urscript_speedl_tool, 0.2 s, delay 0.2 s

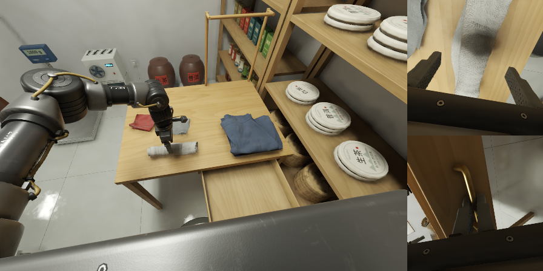R 250 791 22, -12 54 83, 9 84 -53, 8. L -163 612 400, 0 100 0, 14 0 -99, 98. Base. Head -9 54. Camera 1505, 0 81 58, 100 0 0

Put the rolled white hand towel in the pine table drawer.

speedl(in_tool([0.000, 0.000, 0.000, 0.00, 0.00, 0.00]), a=5) # right
rq_move(255) # right
speedl(in_tool([0.002, -0.013, 0.072, -0.05, -0.01, 0.00]), a=5) # left
rq_move(20) # left
set_base([0.000, 0.000, 0.00])
set_head([0.00, 0.00])
